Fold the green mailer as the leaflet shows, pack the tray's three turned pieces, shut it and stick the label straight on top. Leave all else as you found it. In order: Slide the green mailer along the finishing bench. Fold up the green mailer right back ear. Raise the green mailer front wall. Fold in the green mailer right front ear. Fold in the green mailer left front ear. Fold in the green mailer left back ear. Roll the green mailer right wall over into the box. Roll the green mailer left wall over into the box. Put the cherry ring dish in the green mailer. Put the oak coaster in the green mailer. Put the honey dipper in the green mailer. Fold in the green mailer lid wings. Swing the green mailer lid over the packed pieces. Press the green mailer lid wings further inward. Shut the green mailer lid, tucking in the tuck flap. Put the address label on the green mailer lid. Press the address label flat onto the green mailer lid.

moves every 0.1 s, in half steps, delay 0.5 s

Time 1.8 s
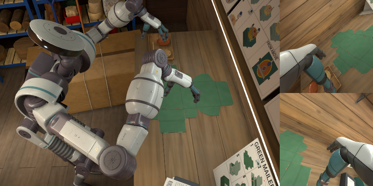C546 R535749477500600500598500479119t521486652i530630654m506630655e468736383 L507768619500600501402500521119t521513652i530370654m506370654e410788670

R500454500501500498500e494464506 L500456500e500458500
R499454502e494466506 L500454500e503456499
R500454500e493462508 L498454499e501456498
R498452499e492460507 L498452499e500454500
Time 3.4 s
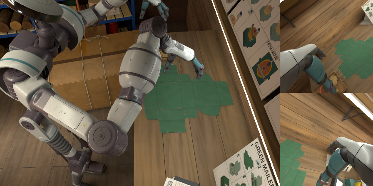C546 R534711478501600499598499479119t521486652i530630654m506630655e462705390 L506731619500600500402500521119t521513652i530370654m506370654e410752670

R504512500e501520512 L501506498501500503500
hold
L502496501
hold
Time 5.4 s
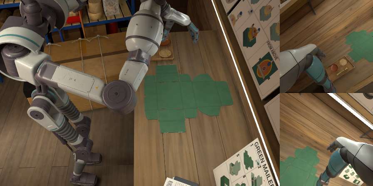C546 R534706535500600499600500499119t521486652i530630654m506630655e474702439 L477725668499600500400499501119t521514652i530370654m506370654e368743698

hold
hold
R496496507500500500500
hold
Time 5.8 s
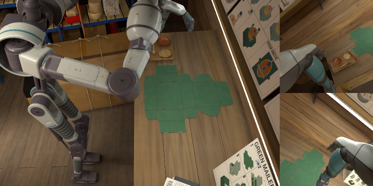C546 R532705547500600499600500504119t521486652i530630654m506630655e476702446 L469725678499600500400499496119t521514652i530370654m506370654e362743701

hold
hold
hold
R500500500
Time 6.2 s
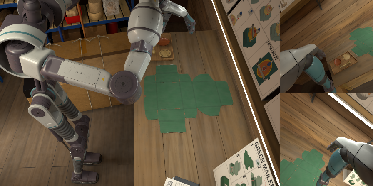C546 R532705546500600500600500504119t521486652i530630654m506630655e476702445 L470724676499600500400499496119t521514652i530370654m506370654e362743701

E486504
E459513
E424524
E394534
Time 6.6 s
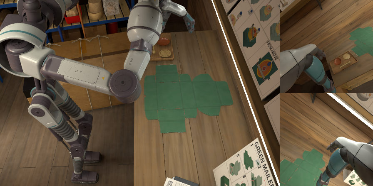C546 R532706546500600500600500504119t521486652i530630654m506630655e476702446 L470724676499600500400499496119t521514652i530370654m506370654e362743701

E377539
L500500500 E380538
E401531
E436520
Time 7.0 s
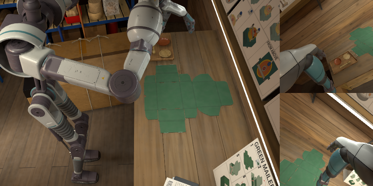C546 R532706546500600500600500504119t521486652i530630654m506630655e476702446 L470724677499600500400499496119t521514652i530370654m506370654e362743701

hold
hold
hold
hold
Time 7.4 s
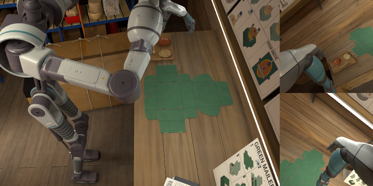C546 R532706546500600500600500504119t521486652i530630654m506630655e476702446 L470724676499600500400499496119t521514652i530370654m506370654e362743701

hold
hold
hold
Ri499500500m500492500
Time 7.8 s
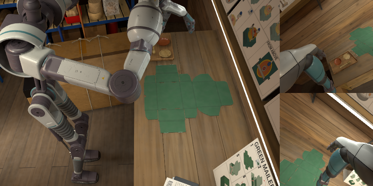C546 R532706546500600500600500504119t521486652i530630654m506630655e476702446 L470724676499600500400499496119t521514652i530370654m506370654e362743701

Ri496500500m500468494
Ri493500499m501439471
Ri493500499m502438446
Rm502463453
hold
Rm501497491
Rm501499493
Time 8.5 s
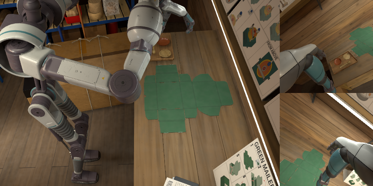C546 R532706546500600500600500504103t521486652i526629653m506592645e476702446 L470724676499600500400499496119t521514652i530370654m506370654e362743701

hold
hold
hold
hold
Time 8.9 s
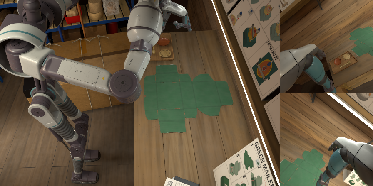C546 R532706546500600500600500504085t521486652i521629653m508554597e476702446 L470724676499600500400499496119t521514652i530370654m506370654e362743701

hold
R500502498i500498501 L502502496
R504516486500494498500t500504501i500489502 L511510476500506500500t500497501i500503501m500504500
R511534474502486496500t500507502i500486502 L521518453500514500500t500496501i500505501m500505500
R517550460504480494500t500509501i500486501 L532528425500520500500t500496501m500505500
R521554455506478494500t500510501i500490500 L540534405500524500500t500496501i500505500m500505500
R521558453506476492500t500511500i500490500 L545540395500528500500t500496501i500501500m500501500
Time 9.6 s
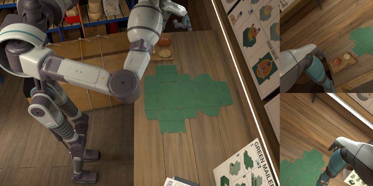C546 R532706546500600500600500504084t521486652i521628653m509554593e476702445 L470725676499600500400499496119t521513652i530370654m506370654e362743701

R523562453504474492500t500510500i500490500 L547542395500528500500t500485503i500508502m500504501
R521564453504474492500t500509500i500489500 L547542397498528500500t500498500i500501500m500502500e552482503
R523562451506474492500t500509500i500489500 L547540399498528498500t500496501i500504501m500503500e564502492
R523564451506474492500t499509500i500489500e446536437 L547540397498530498500t500487501i500509501m500506500e575526478
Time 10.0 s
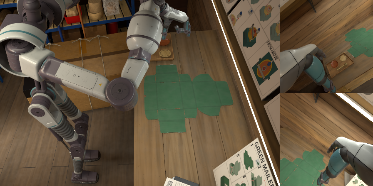C546 R536715538504600502598496517063t522498654i522610655m509554593e471709436 L477731661498600501401498511111t522508653i530378655m506377654e365740702

R523566449506474492500t500509500i501490500 L547542395498530498500t500503499i500498499m500499500e583544464
R521564451506474490500t500509500 L547540393498528498500t500499500i500500499m500502500e589554454
R521566453506474492500t500509500i501494500 L547542395498528500500t500510498i500493499m500497500e589558446
R521566455506474492500t500510500i500495500 L547540397498528500500t500506498i500497499
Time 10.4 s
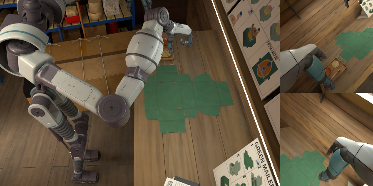C546 R540726531508600505594491533047t522509654i522598655m509554593e462718423 L485738643498600502404498528102t522502655i530381656m506379655e376734704

R521562457506474490500t500511500 L547538397498528498500
R517572458506476492500t500503499i500495499 L545544397500528500500
R515574462504478494500t501512497i502486497m500500498 L545542397500528500500t500501500
R517572464504482494500t500503500i500501500m500500501 L545542399500530498500
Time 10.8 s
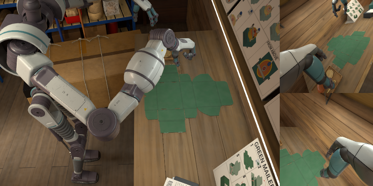C546 R544740521511599510586485549030t521520654i523587655m509554593e452725413 L494747622498600502411497546098t521500655i530382655m506381655e394744695

R515576468504484494500t500504500i500499500m499500500 L545550401498532498500
R513578472504486496500t499498501i499507501m500500501 L542558405498530500500
R513576474504486496500 L540562409500526500500
R513576476502486496500e484522498 L538572415500524498500
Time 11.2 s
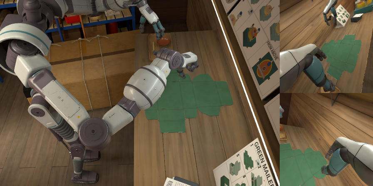C546 R549754512515598516574478563012t522533652i524576653m509554592e444730407 L505755599498600502424497565105t521505653i530380654m506379655e411753683

R509580476502486496500e486524500 L536580419500524498500
R509578478502486496500e488526504 L534584425498524498500
R509580480502486496500e488532508 L534584427498524498500
R511574480502488496500e490532512 L532588429500524498500
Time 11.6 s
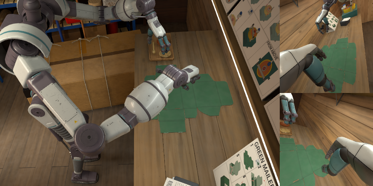C546 R551768508516597520568475569015t521532653i523582654m509554593e440736406 L513766582498600502437497578105t521505653i530380654m506379655e423759669

R508570482502490496500e492532514 L532586429500524500500
R506560484502490496500e494528514 L528576437500522500500
R504552486502490496500 L521560451500518498500
R502532492 L513534472
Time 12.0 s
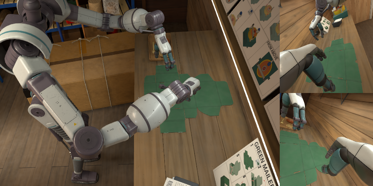C546 R553783503516596523560472575016t521532653i523583654m509554593e437741407 L520782566499600502451497587105t521505653i530380654m506379655e430766656

L504512490
hold
hold
R500502500
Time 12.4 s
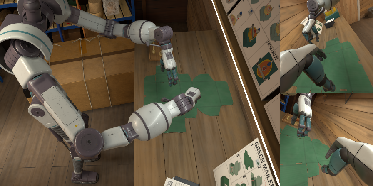C546 R555796500517595525553469579016t521532653i523583654m509554593e436747409 L526798554498600503466497594105t521505653i530380654m506379655e435769645

hold
hold
R502500500
hold
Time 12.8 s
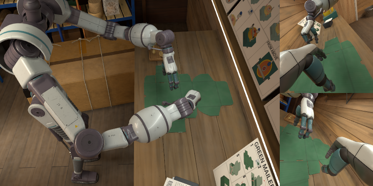C546 R555797500517595526552469579016t521532653i523583654m509554593e436748410 L526799552499600503466497594105t521505653i530380654m506379655e435770643

hold
hold
R508530502 L504524498
R516558506 L508548496
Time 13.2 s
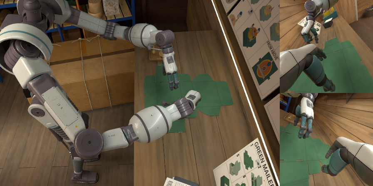C546 R555798500517595526553469579016t521532653i523583654m509554593e436748410 L526799552500600503466497594105t521505653i530380654m506379655e435770643

R516574508 L508568496498502502500
R514560504 L510564496
R508546502 L510560496
R500544502 L506556494
R498528502 L502536496
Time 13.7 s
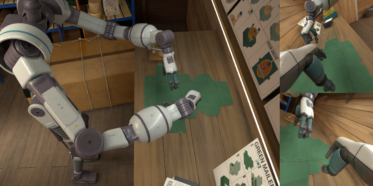C546 R556803500517595526552469579016t521532653i523583654m509554593e437750413 L527804552499600503466497594105t521505653i530380654m506379655e435771642

L500514500
hold
hold
hold
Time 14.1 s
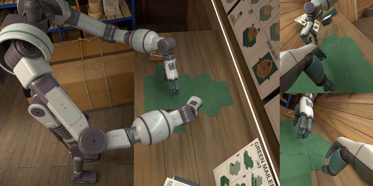C546 R558814501517595526552469579016t521532653i523583654m509554593e437756418 L529816551499600502467498594105t521505653i530380654m506379655e433774639

hold
hold
hold
R498500500
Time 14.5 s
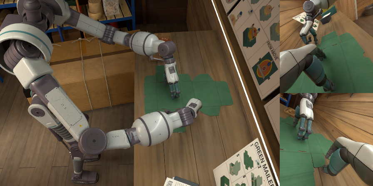C546 R558815501517595526552469579016t521532653i523583654m509554593e437756418 L529818551499600502467498594105t521505653i530380654m506379655e433775639

hold
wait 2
L500504500
L500508500
L500514500
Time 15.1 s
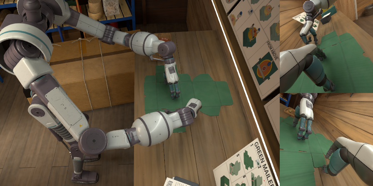C546 R558815501517595526552469579016t521532653i523583654m509554593e437756418 L528818551499600502467498594105t521505653i530380654m506379655e433775639

L500518500
L500520500
hold
hold
R504500500 Lm499498501
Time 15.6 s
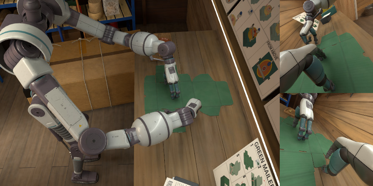C546 R558815501517595526552469579016t521532653i523583654m509554593e437756418 L529818551499600501467499594105t521505653i530380654m506380654e432775639

hold
Lm499497501
L500520502
L500524502
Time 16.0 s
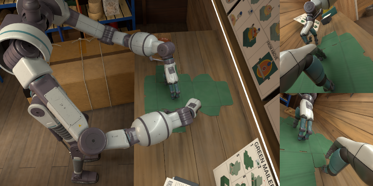C546 R558815501517595526553469579016t521532653i523583654m509554593e437756418 L529819551500600500467500594105t521505653i530380654m506380654e432775639

L500526502t501499500
Lm500496502
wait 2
Lm499495502
hold
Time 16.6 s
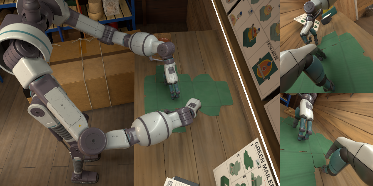C546 R557815501517595526552469579016t521532653i523583654m509554593e437756418 L529819551501600500467500594105t521506653i530380654m506380654e432775639

hold
L500528500
R506504500 Lt501498500
R504506500 Lm499494501
R504508500 Lt501498501
R504506500
